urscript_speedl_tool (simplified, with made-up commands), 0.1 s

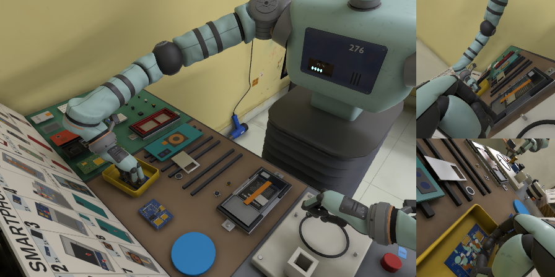R -190 534 459, 2 100 -2, 84 -2 -54, 4, tips 15 28 91, 15 51 91, 5 38 53. L 206 456 310, -34 90 29, 75 44 -49, 0, tips 18 -37 67, 15 -40 105, 5 -37 62. Base. Camera 537, 0 64 77, 100 -1 0

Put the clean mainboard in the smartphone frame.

right: speedl(in_tool([-0.003, 0.004, -0.040, 0.00, 0.00, 0.00]), a=5)
right: rq_move(243)
right: set_thumb([0.000, 0.000, 0.000])
right: set_index([0.004, -0.013, 0.000])
right: set_middle([0.000, 0.000, 0.000])
left: speedl(in_tool([0.000, 0.000, 0.000, 0.00, 0.00, 0.00]), a=5)
left: rq_move(255)
left: set_thumb([0.000, 0.000, 0.000])
left: set_index([0.000, 0.000, 0.000])
left: set_middle([0.000, 0.000, 0.000])
set_base([0.000, 0.000, 0.00])
